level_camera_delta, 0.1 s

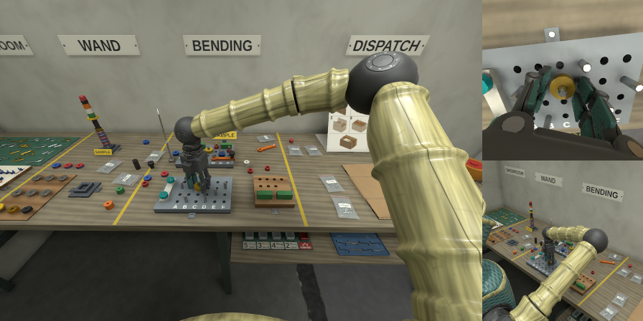R -163 495 508, 0 100 1, 92 1 -39, 45. Base. Head 7 37. Camera 1321, 0 60 80, 100 0 0

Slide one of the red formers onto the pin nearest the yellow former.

R500494500500500500506
